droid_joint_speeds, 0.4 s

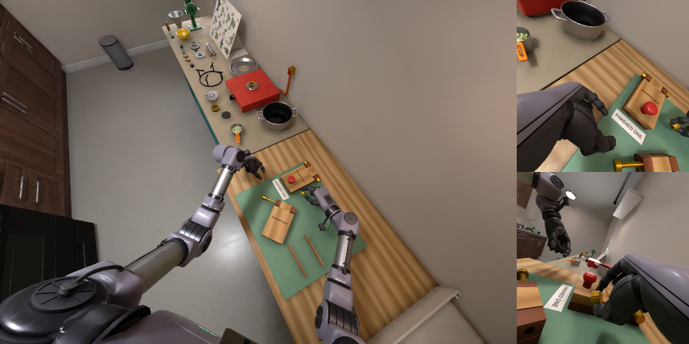R joints 12 2 76 77 -53 -66, 550 -80 936, 26 61 -75, 66 46 60, 10, tips 13 28 124, 22 60 125, 5 45 63, -12 43 56, -28 40 51. L joints 20 1 82 32 -81 35, 546 146 970, -25 -74 -62, -85 -14 51, 23, tips 15 -20 125, 23 -72 125, 5 -43 74, -11 -40 66, -27 -37 60. Torso joints 708. Base. Camera 217 23 1720, 40 17 -90, 38 -92 0

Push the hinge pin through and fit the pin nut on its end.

[-0.27, -0.17, 0.38, -0.61, 0.43, 1.44, 1.00, 0.000, 0.000, 0.000, 0.000, 0.000, 0.000, 0.000, 0.000, 0.000, 0.000, 0.000, 0.000, 0.000, 0.000, 0.000, 0.01, -0.01, -0.03, 0.00, 0.02, 0.01, 0.75, 0.000, 0.000, -0.003, 0.000, 0.000, 0.000, 0.000, 0.000, 0.000, 0.000, 0.000, 0.000, 0.000, 0.000, 0.000, 0.000, 0.000, 0.000, 0.000]
